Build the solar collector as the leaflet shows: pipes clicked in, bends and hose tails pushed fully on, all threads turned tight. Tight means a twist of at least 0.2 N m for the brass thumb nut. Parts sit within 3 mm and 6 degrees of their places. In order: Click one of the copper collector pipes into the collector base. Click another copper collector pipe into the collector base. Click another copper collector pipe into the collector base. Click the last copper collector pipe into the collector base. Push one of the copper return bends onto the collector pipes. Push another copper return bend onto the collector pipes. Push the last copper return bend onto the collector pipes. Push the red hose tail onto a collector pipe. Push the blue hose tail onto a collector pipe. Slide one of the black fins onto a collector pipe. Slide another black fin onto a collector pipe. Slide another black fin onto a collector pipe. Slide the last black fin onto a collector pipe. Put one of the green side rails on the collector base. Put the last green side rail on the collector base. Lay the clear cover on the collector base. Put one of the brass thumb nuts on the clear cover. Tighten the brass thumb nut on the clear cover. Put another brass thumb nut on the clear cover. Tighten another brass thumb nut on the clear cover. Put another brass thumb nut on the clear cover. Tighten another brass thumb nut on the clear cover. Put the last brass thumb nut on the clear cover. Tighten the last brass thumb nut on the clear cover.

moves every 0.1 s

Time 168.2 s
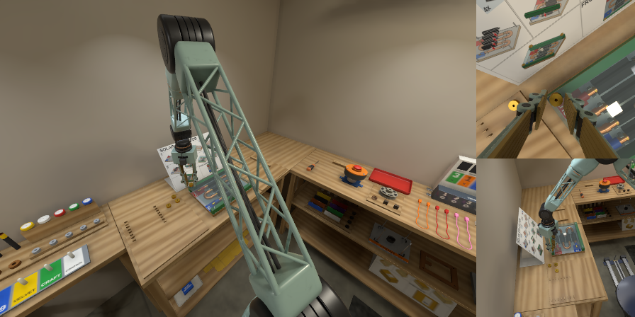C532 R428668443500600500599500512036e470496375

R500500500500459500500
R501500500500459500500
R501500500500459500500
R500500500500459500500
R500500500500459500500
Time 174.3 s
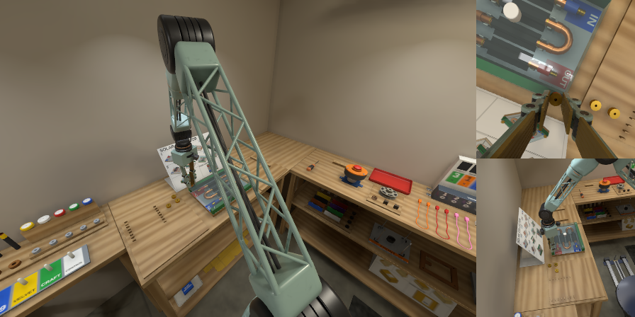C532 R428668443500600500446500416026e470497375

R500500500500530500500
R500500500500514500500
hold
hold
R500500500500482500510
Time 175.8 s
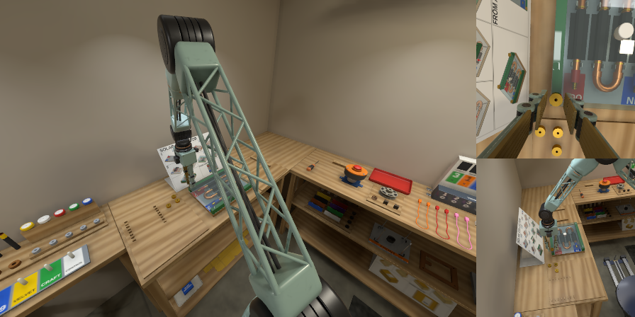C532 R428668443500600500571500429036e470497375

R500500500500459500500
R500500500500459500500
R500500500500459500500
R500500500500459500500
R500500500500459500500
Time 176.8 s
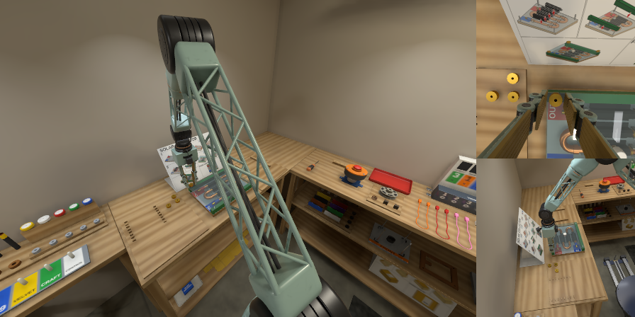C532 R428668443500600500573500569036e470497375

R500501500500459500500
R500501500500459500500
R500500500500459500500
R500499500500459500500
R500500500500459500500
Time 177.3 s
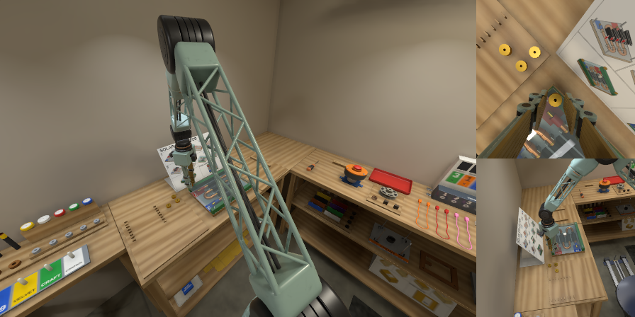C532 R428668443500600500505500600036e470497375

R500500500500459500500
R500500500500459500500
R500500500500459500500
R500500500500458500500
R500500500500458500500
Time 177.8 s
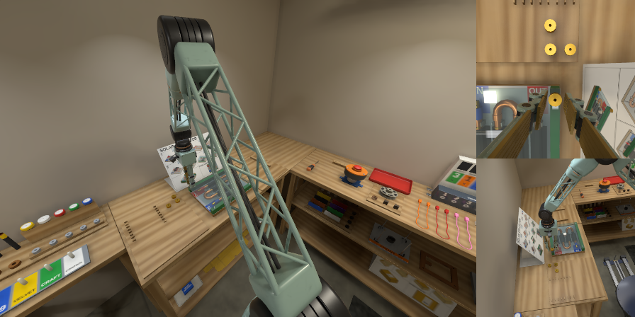C532 R428668443500600500433500574036e470497375

R500500500500459500500
R500500500500459500500
R500500500500459500500
R500500500500461501464
R500500500500471501500
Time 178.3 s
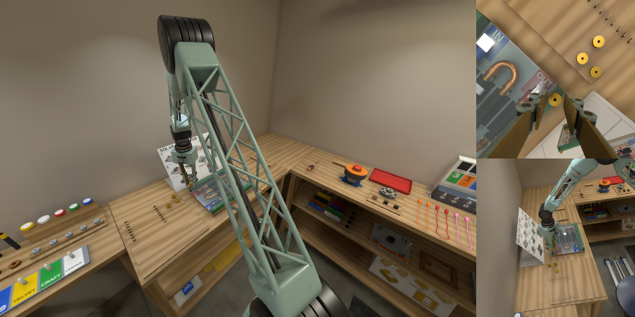C532 R428668443500600500400500510034e470497375

R501500500500483500500
R500500500501493500500
hold
hold
hold
hold
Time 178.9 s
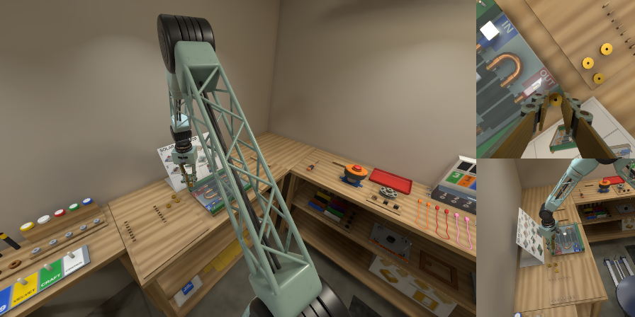C532 R428668443500600501400500500026e470496375

R500500500500517500500
R500500500500534500500
R499500500500540500500
R499500500500540500500
R499500500500540500500
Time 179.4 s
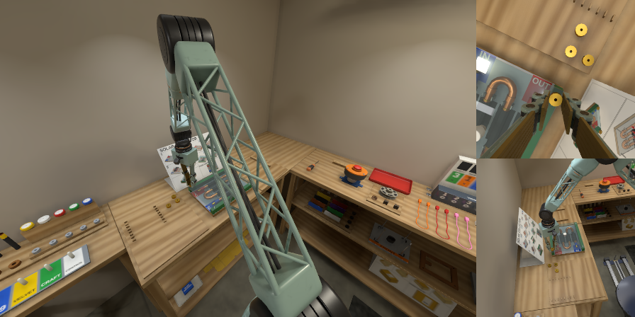C532 R428668443500600501414500552026e470496375

R499500501500540500500
R499500501500540500500
R499500501500540500500
R499500501500540501500
R499500501500540501500
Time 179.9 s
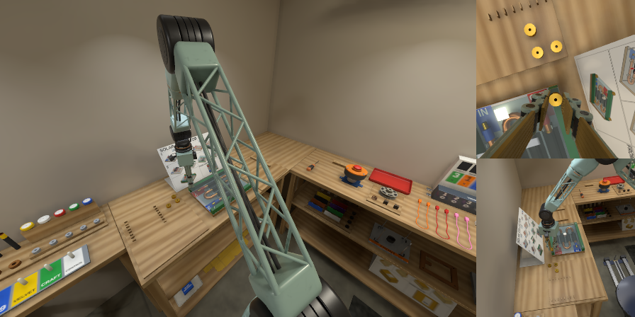C532 R428668443500600500473500596026e470497375

R499500501500541500500
R499500501500541500500
R499500501500540501500
R499500501500540501500
R499499501500541501500
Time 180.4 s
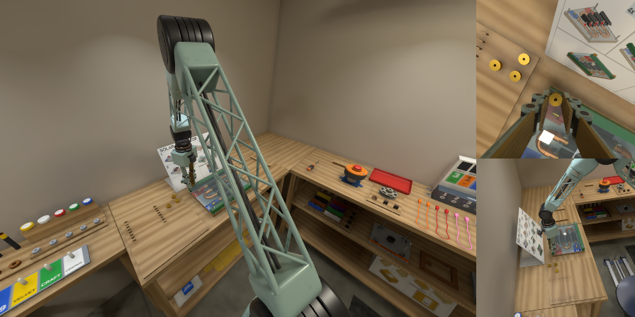C532 R428669443500600500546500589026e470497375

R499499501500542500500
R499499501500542500500
R499499501500542500500
R499499501501542501500
R499499501501542501500
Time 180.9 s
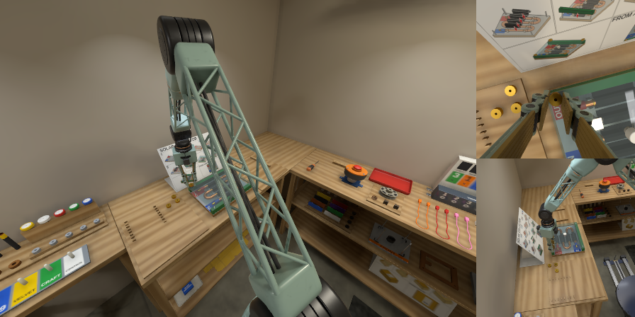C532 R428669443500600500595500530026e470497375

R500499501500542500500
R499499501500542500500
R500499501500542500500
R500499501501542500500
R500499501501542500500
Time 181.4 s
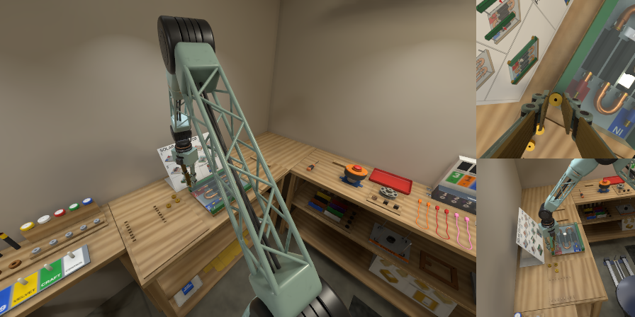C532 R428669443500600499589500454026e470497375

R500499501500542500500
R500499501500542500500
R500499501500542500500
R500499501500541500500
R500499501500540500500
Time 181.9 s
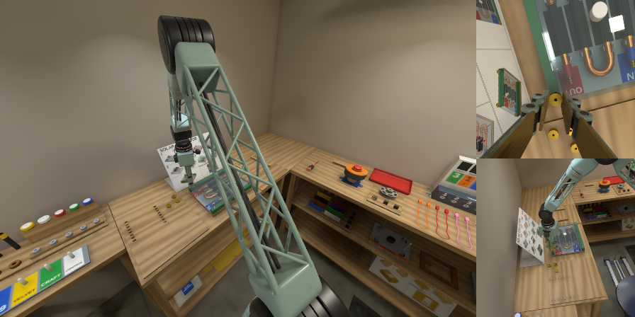C532 R428669443500600499530500405026e470497375

R500499501500540500500
R500499501500541500500
R500499501500540500500
R500499501500540500500
R500499500500540500500
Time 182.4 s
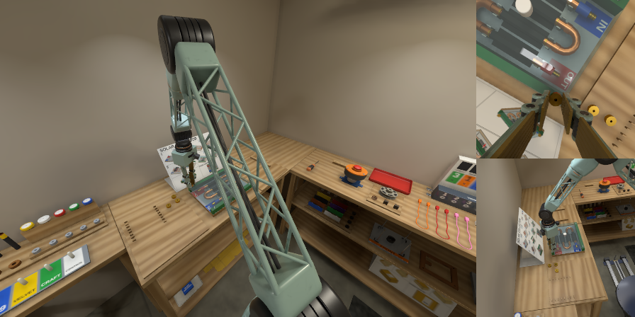C532 R428669443500600500457500410026e470497375

R500499500500535500500
R500499500500520500500
R500499500500507500500
hold
hold
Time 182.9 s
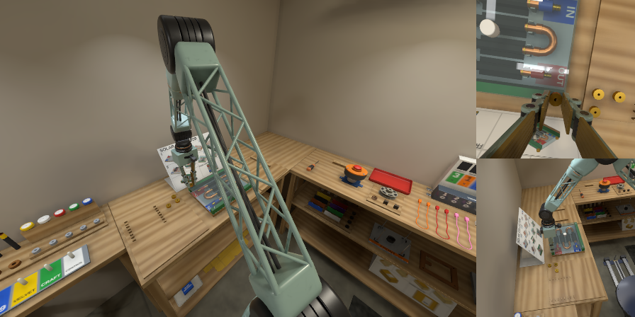C532 R428669443500600500430500429026e470497375

hold
hold
R500498500
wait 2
R500498500500483500510
R500498500500465500500
R500498500500459500500
R500500500500459500500
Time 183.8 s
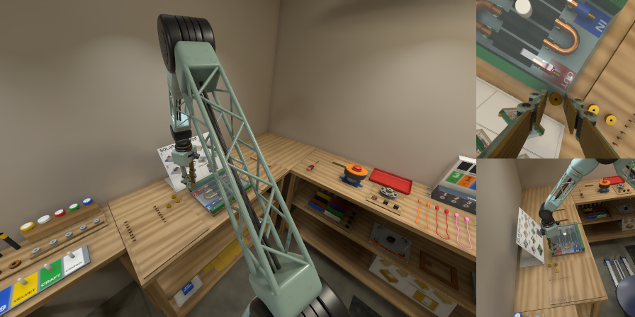C532 R428668443500600500470500405036e470496375

R500501500500459500500
R500500500500459500500
R500500500500459500500
R500500500500459500500
R500501500500459500500
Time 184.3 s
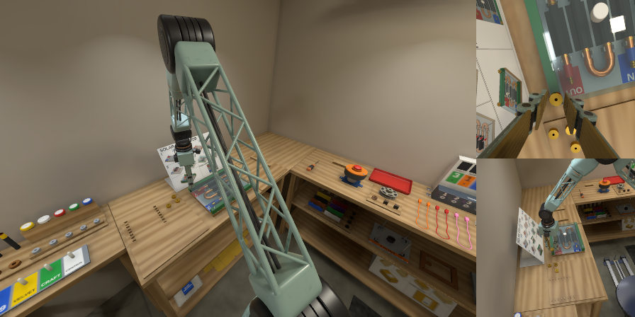C532 R428668443500600500545500411036e470497375

R500500500500459500500
R500500500500459500500
R500500500500459500500
R500500500500459500500
R500500500500459500500
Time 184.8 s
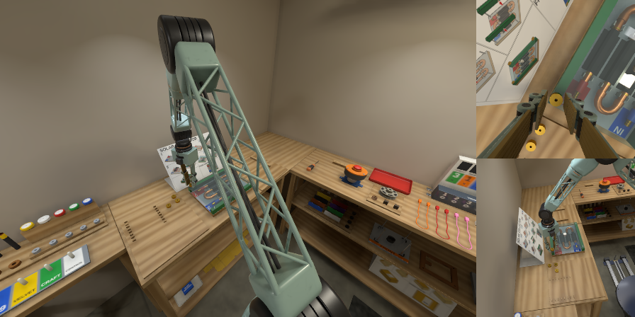C532 R428668443500600500594500467036e470497375

R500500500500459500500
R500500500500459500500
R500501500500459500500
R500500500500459500500
R500500500500459500500
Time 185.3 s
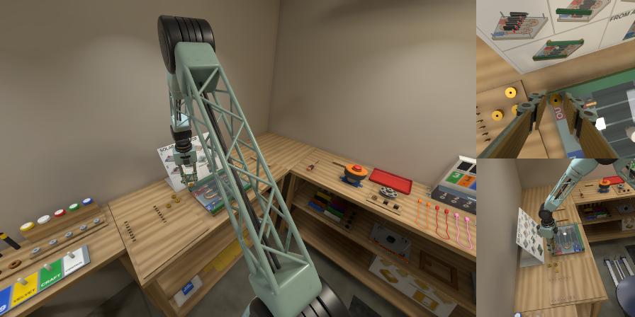C532 R428668443500600500591500542036e470497375

R500500500500459500500
R500500500500459500500
R500500500500459500500
R500500499500459500500
R500500500500459500500
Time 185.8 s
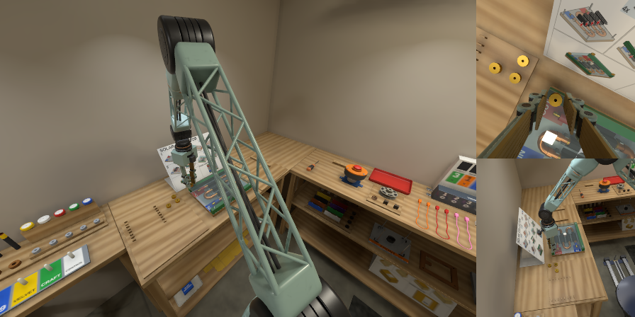C532 R428668443500600499536500593036e470497375

R500500500501460500500
R500500500500459500500
R500500500500459500500
R500500501500459500500
R500500500500459500500
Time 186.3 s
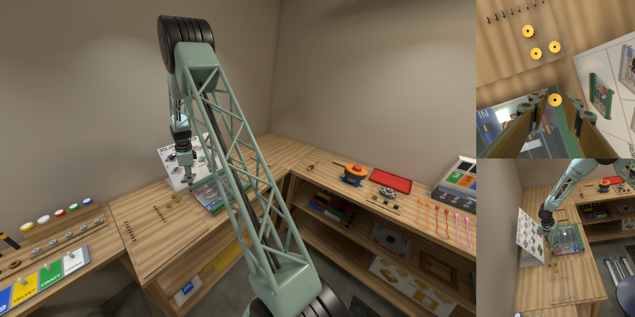C532 R428668443500600500461500592036e470497375

R500500500500459500500
R500500500500459500500
R500500499500459500500
R500500500500459500500
R500500500500460500500
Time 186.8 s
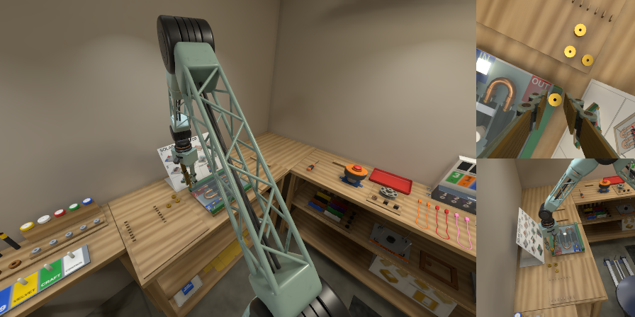C532 R428668443500600500408500539036e470497375

R500500500500461500464
R500500500500471500500
R500500500500483500500
R500500500500493501500
hold
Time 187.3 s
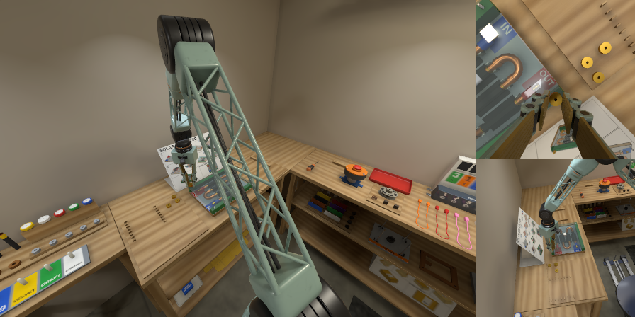C532 R428668443500600500400500502026e470497375

R500500500500500500500
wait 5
R499500500
hold
hold
R499500500500518500500
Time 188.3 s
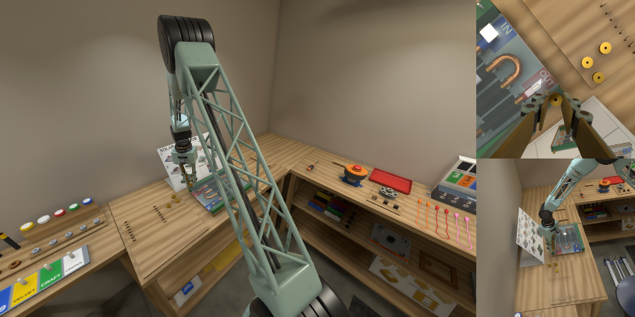C532 R428668443500600500400500505026e470497375

R499500500500535500500
R499500500500542500500
R499500500500542500500
R499500500500543500500
R499500500500542500500
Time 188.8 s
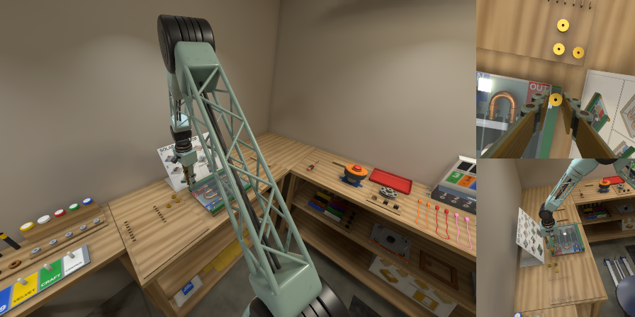C532 R428668443500600500432500573026e470497375

R499500500500542500500
R499500500500542500500
R499500500500543500500
R499500500500543500500
R499500501500542500500
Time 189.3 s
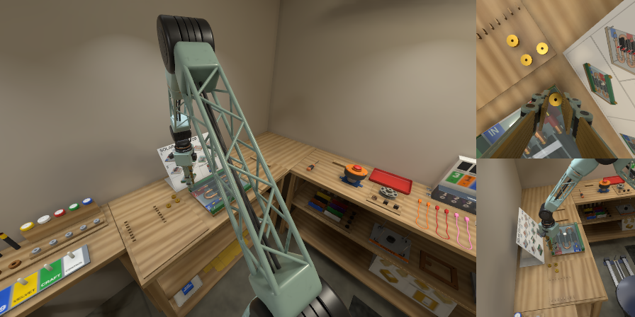C532 R428669443501600500503500600026e470497375

R499500501500542500500
R499500501500543501500
R499500501500542501500
R499500501500542500500
R499500501500543500500
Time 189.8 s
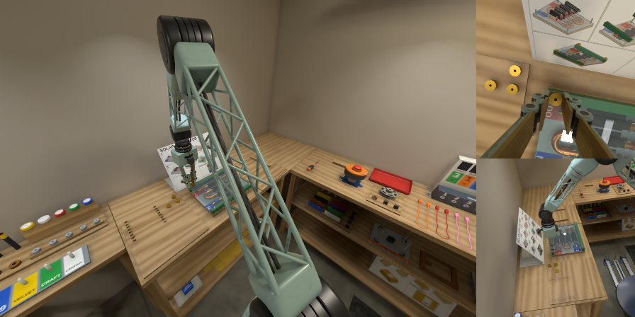C532 R428669443501600500572500569026e470497375

R499500501500543501500
R499500501501542501500
R499500501500542500500
R499500501500543500500
R499500501500543500500
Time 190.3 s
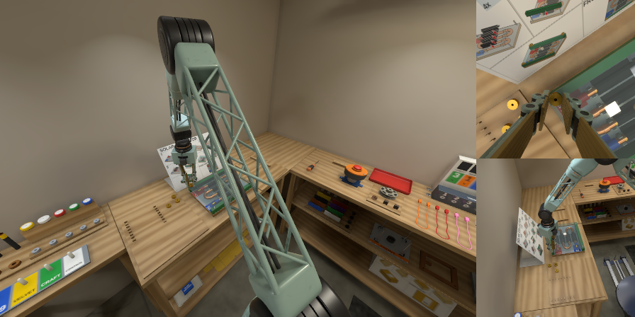C532 R428669443500600499600500498026e470497375

R499500501501542500500
R499500501501542500500
R499500501501542500500
R499500501500542500500
R499500501500542500500
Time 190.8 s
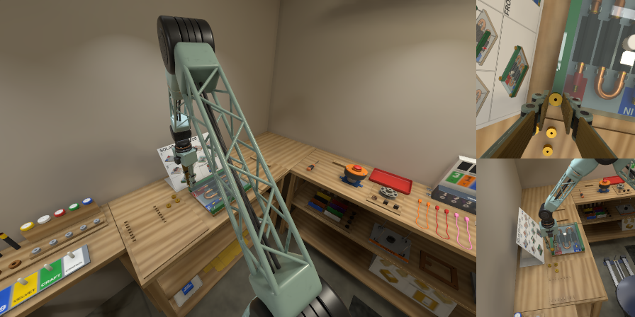C532 R428669443500600500570499429026e470497375

R500500501500543500500
R500500501500543500500
R500500501500543500500
R499500501500542500500
R500500501500542500500
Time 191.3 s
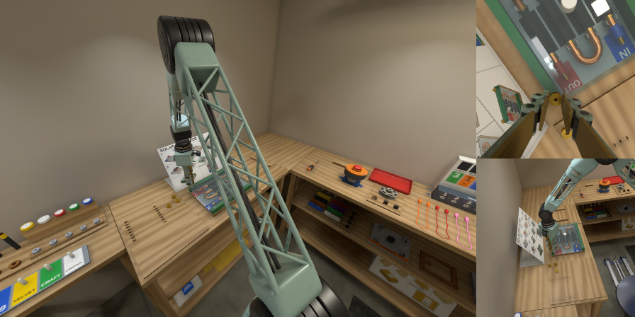C532 R428669443500600500500500400026e470497375

R500500500500542500500
R500500500500543500500
R500500500500543500500
R500500500500539500500
R500500500500524500500
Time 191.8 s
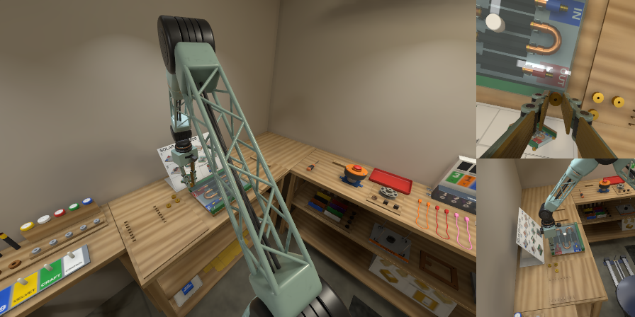C532 R428669443500600500432500427026e470497375

hold
R500500500500501500500
hold
R500500500500497500510
R499500500500483500500
R499500500500468500500
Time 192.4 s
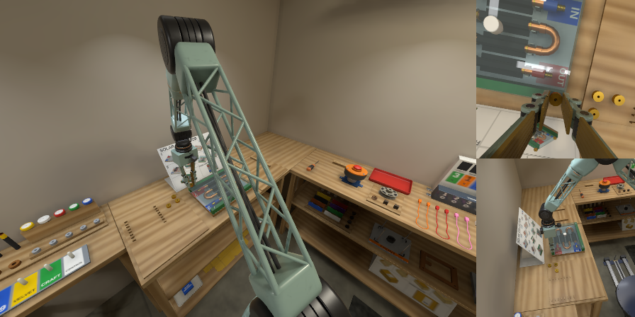C532 R428669443500600500438500422026e470497375

R500500500500461500500
R500500500500459500500
R500500500500459500500
R500500500500459500500
R500500500500459500500
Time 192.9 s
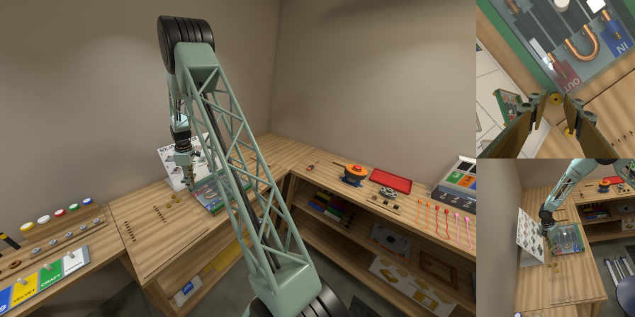C532 R428669443500600500508500400036e470497375

R500500500500460500500
R500500500500460500500
R500500500500460501500
R500501500500460501500
R501501500500459500500
